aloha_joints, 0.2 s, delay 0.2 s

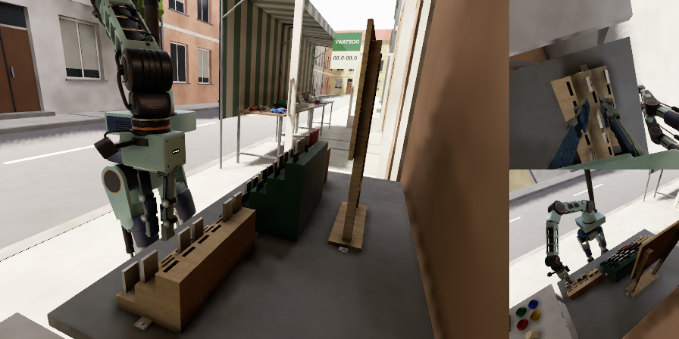R joints 67 63 30 65 -30 60 -123, 429 -492 155, 1 1 -100, -100 4 -1, 24. Torso joints 433. Base. Camera 763 -888 422, -33 90 -29, 93 36 4
[1.171, 1.094, 0.531, 1.141, -0.528, 1.039, -2.151, 0.18, 0.433, 0.000, 0.000, 0.000]

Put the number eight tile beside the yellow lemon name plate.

[1.152, 1.232, 0.512, 0.957, -0.542, 1.058, -2.215, 0.18, 0.433, 0.000, 0.000, 0.000]
